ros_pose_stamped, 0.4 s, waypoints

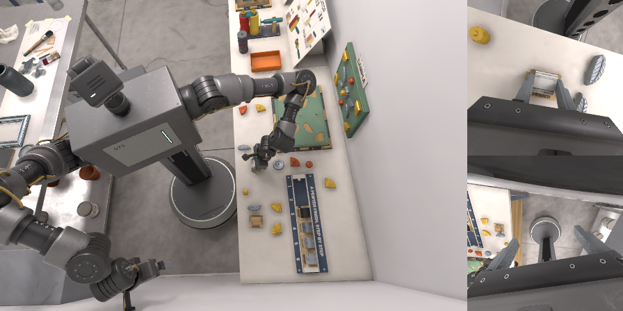R 512 -119 411, 0 0 -100, 0 -100 0, 110. L 200 353 27, -10 -29 -95, -95 32 0, 41. Base. Camera 606 219 1247, -37 4 -93, 39 91 -11
right_pose: {position: {x: 0.5122, y: -0.1188, z: 0.4108}, orientation: {x: -1.000, y: 0.002, z: -0.001, w: 0.000}}
right_gripper: {position: 0.1100}
left_pose: {position: {x: 0.2002, y: 0.3534, z: 0.0267}, orientation: {x: 0.576, y: -0.803, z: 0.090, w: 0.125}}
left_gripper: {position: 0.0409}
base: {forward: 0.0000, left: 0.0000, turn_left: 0.000}

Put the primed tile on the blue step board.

right_pose: {position: {x: 0.5123, y: -0.1189, z: 0.4107}, orientation: {x: -1.000, y: 0.002, z: -0.001, w: 0.001}}
left_pose: {position: {x: 0.2045, y: 0.3549, z: 0.0612}, orientation: {x: 0.597, y: -0.787, z: 0.093, w: 0.123}}
left_gripper: {position: 0.0296}
